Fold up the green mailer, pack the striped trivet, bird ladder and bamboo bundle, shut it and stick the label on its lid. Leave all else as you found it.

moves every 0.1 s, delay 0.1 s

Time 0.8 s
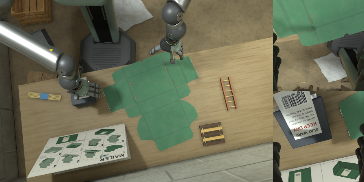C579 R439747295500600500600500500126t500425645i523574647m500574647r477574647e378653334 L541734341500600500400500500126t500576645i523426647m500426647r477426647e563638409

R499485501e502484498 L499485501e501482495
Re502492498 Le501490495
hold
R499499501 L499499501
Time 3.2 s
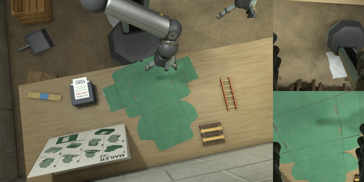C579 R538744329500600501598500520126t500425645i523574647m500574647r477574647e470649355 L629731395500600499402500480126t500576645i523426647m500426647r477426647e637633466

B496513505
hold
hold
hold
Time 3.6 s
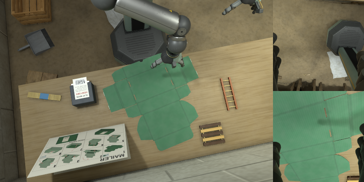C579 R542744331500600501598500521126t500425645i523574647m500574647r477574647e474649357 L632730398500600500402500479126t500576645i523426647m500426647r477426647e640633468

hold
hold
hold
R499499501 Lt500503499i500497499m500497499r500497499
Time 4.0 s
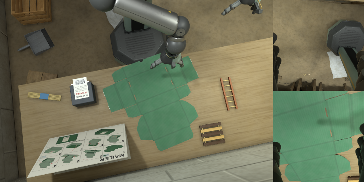C579 R542744331500600501598500521126t500425645i523574647m500574647r477574647e475649357 L632730398500600500402500479126t500576645i523426647m500426647r477426647e640633469

Lt500512493i500488494m500488494r500488494
Lt500520486i500479488m500479488r500479488
Lt500522483i500476484m500476484r500476484
Lt500518485i500482487m500482487r500482487
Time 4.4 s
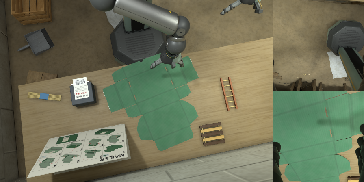C579 R542744331500600501598500521126t500425645i523574647m500574647r477574647e475649357 L632730398500600500402500479126t500591635i523407637m500407637r477407637e640633469

hold
hold
hold
hold
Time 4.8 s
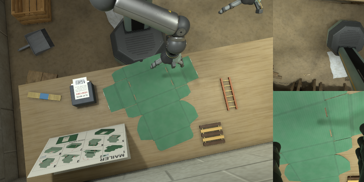C579 R542744331500600501598500521126t500425645i523574647m500574647r477574647e475649357 L632730398500600500402500479126t500602625i523398629m500398629r477398629e640633469

Rt500496498i500504498m500504498r500504498
Rt500488493i500512494m500512494r500512494
Rt500479486i500522488m500522488r500522488
Rt500477482i500524484m500524484r500524484
Rt500482485i500517487m500517487r500517487
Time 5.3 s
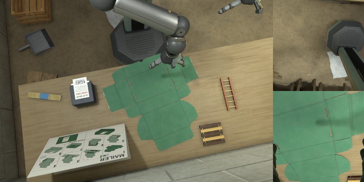C579 R542744331500600501598500521126t500412637i523590639m500590639r477590639e475649357 L632730398500600500402500479126t500602625i523398629m500398629r477398629e640633469

Ri500509492m500509492r500509492
hold
hold
hold
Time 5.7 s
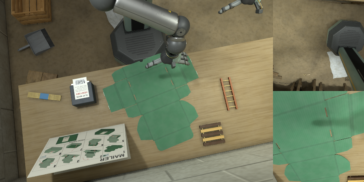C579 R542744331500600501598500521126t500398625i523601629m500601629r477601629e475649357 L632730398500600500402500479126t500602625i523398629m500398629r477398629e640633469

hold
L499499500500497501500
L500499500499494502500
L501500500499491503500
L501500499499487505500
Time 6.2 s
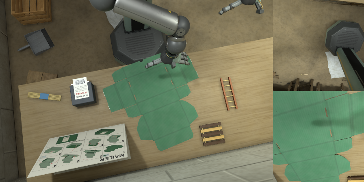C579 R542744331500600501598500521126t500398625i523601629m500601629r477601629e475649357 L632731398498600499404498473126t500602625i523398629m500398629r477398629e641635470

L502500498499483507500
L503500497499480508500
L503501496499478509500e506512505
L503502496499475511500
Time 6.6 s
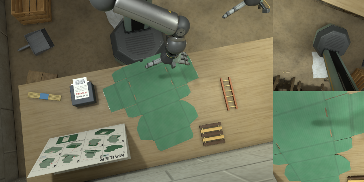C579 R542744331500600501598500521126t500398625i523601629m500601629r477601629e475649357 L634731396488599495415487449126t500602625i523398629m500398629r477398629e644640473

L503502495500472513500
L503503494502470514500
L504504493503469516500
L503505491505468518500
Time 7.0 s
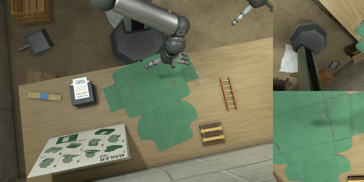C579 R542744331500600501598500521126t500398625i523601629m500601629r477601629e475649357 L636733393469594486455473415126t500602625i523398629m500398629r477398629e648650477

L502506490506467520500
L502507489508467521500
L501507488511467523500
L499508486513468525500e509533493
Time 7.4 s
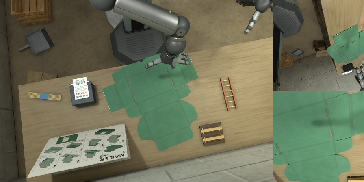C579 R542744331500600501598500521126t500398625i523601629m500601629r477601629e475649357 L637735388452584477503476403126t500602625i523398629m500398629r477398629e652662477

L498509484515469526500e509536491
L497509483517470527500e507536489
L496510481519472528500e506534485
L494509479521475528500e505534480
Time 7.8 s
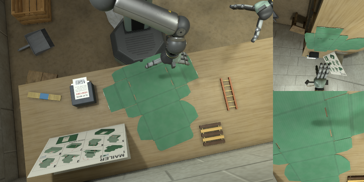C579 R542744331500600501598500521126t500398625i523601629m500601629r477601629e475649357 L636739380433567468550510414126t500602625i523398629m500398629r477398629e655676473

L492509478523477528500e503534478
L490509477525479528500e501530476
L489506475525482527500
L488506474527484527500e499526469
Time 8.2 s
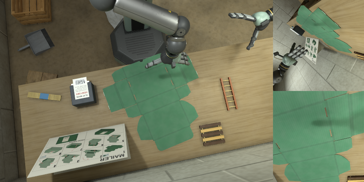C579 R542744331500600501598500521126t500398625i523601629m500601629r477601629e475649357 L633743370420547463559560446126t500602625i523398629m500398629r477398629e656689463

L488506474528486526500e497523468
L487503472528489524500e495518465
L486501473528491522500e495514465
L486499473528492521500e493512466
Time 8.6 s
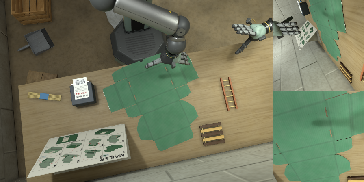C579 R542744331500600501598500521126t500398625i523601629m500601629r477601629e474649357 L628745357412529463535593489126t500602625i523398629m500398629r477398629e654697449

L486498475527494519500e493509465
L487497475526496517500e491504465
L488494476526497515500e490501466
L488492477525497513500e490500468
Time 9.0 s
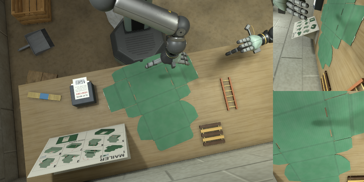C579 R542744331500600501598500521126t500398625i523601629m500601629r477601629e475649357 L623744345408518465507595530126t500602625i523398629m500398629r477398629e651699435

L488491479523498512500e489499469
L489490481521499510500e489497471
L490490482520499508500e489496473
L491489483518499507500e490495476
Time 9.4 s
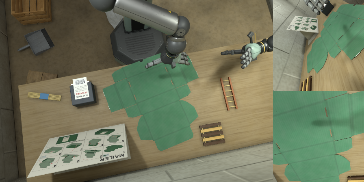C579 R542744331500600501598500521126t500398625i523601629m500601629r477601629e475649357 L619741336406513469491579560126t500602625i523398629m500398629r477398629e647698423

L492489485516499506500e490494477
L493489487514500505500e490494480
L494490489513500504500
L495490492511500503500
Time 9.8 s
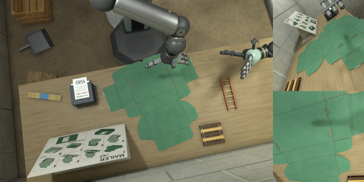C579 R542744331500600501598500521126t500398625i523601629m500601629r477601629e475649357 L617737329405511471484561577126t500602625i523398629m500398629r477398629e644695416

L495491494508499502500
L495493495506500501500
L497496497504500501500
L497497499
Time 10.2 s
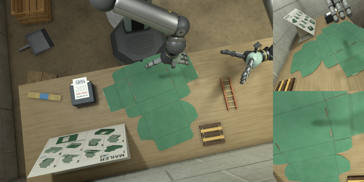C579 R542744331500600501598500521126t500398625i523601629m500601629r477601629e475649357 L616734326405512472482551584126t500602625i523398629m500398629r477398629e642693412

hold
L498498502500500500500
hold
hold
L498499501
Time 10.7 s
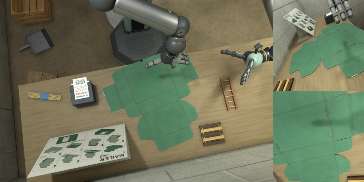C579 R542744331500600501598500521126t500398625i523601629m500601629r477601629e475649357 L616733325405512472481550585126t500602625i523398629m500398629r477398629e642693412

hold
R496500499
R489502494500498500500
R476506486500496499500e483510492
R461510479499493499500e470517487
R450514475499492500500e463520487
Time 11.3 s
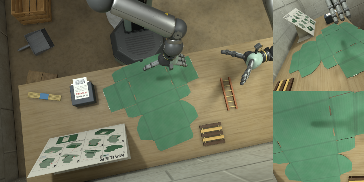C579 R536746327501600500597499525126t500398625i523601629m500601629r477601629e466652354 L616733326405511472481550584126t500602625i523398629m500398629r477398629e642693412

R445516476500492501500e462521490
R448516482500492502500e466520493
R458513488499493502500e473515496
R474507494499496501500e485509498
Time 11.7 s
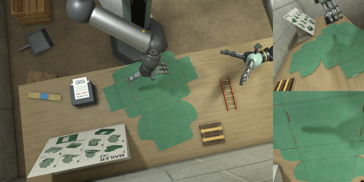C579 R512753316499600500593501538126t500398625i523601629m500601629r477601629e450659350 L615733325405512472481550585126t500602625i523398629m500398629r477398629e642693412

R489503499
hold
hold
hold
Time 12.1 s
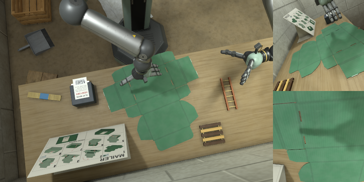C579 R509754315499600499592501539126t500398625i523601629m500601629r477601629e448660350 L616733326405511472481550584126t500602625i523398629m500398629r477398629e642693412

hold
hold
R498498501
R497498502
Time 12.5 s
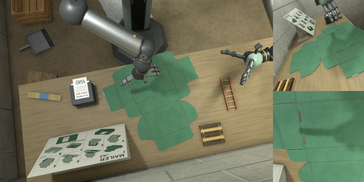C579 R509754315499600499592501539126t500398625i523601629m500601629r477601629e448660350 L616733325405512472481550584126t500602625i523398629m500398629r477398629e642693412

hold
hold
hold
R503505503t500503503i500496502m500496502r500496502e510500499 L494511500t500496503i500504502m500504502r500504502
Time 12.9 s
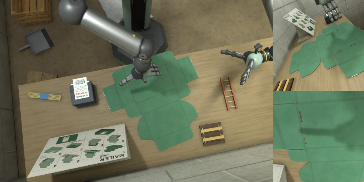C579 R509754315499600499592501539126t500398625i523601629m500601629r477601629e447660350 L616733325405512472481550584126t500602625i523398629m500398629r477398629e642693412

R508511505500499500500t500507506i500492504m500492504r500492504e514500499 L490525499t500495505i500506504m500506504r500506504
R513517507t500510508i500490506m500490506r500490506e517504498 L486540497i500505503m500505503r500505503
R515521509500499500500t500512510i500490507m500490507r500490507 L483548496t500495504i500506503m500506503r500506503
R516522510500499500500t500511509i500490507m500490507r500490507 L483549497t500494505i500505503m500505503r500505503
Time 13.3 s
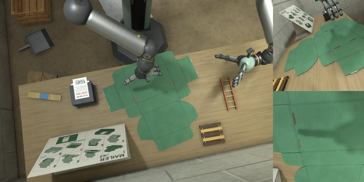C579 R514761318498600499592502540126t500406632i523591636m500591636r477591636e453661350 L611749324405511473482550585126t500598630i523404633m500404633r477404633e637701407

R516523510500499500500t500510508i500489508m500489508r500489508 L485547498t500494505i500505503m500505503r500505503
R516523510500498500500t500511507i500488507m500488507r500488507 L490540499i500505504m500505504r500505504
R516523510t500512507i500490506m500490506r500490506 L494533500t500495504
R514521509500499499500t500506504i500495503m500495503r500495503 L497524501t500494504i500504503m500504503r500504503
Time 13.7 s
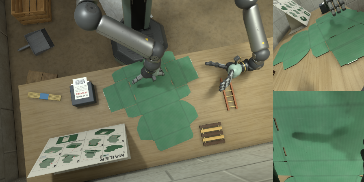C579 R522771322498600500591502542126t500418641i523578644m500578644r477578644e461668349 L607768322405511473482550585126t500592634i523410637m500410637r477410637e627712401

R510519507t500503502i500496502m500496502r500496502 L498517502t500494504i500507504m500507504r500507504
R505516505t500503502i500498501m500498501r500498501 L498508502t500495504i500507505m500507505r500507505
R502513503t500501500i500499500m500499500r500499500 Lt500496503i500506504m500506504r500506504
R500512502t500506502i500496501m500496501r500496501 Lt500495503i500505503m500505503r500505503
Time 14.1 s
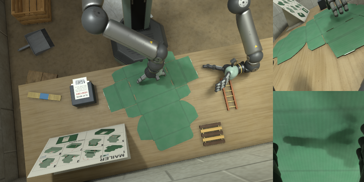C579 R525779324499600500591501542126t500422644i523574646m500574646r477574646e464674348 L607773322405512472482550585126t500586639i523417642m500417642r477417642e623716400

R499510501t500502501i500500501m500500501r500500501 Lt500493504i500506504m500506504r500506504
R499509501 Lt500495503i500506503m500506503r500506503
R499509501i500501500m500501500r500501500 Li500506503m500506503r500506503
R499508501 Lt500497502i500506502m500506502r500506502
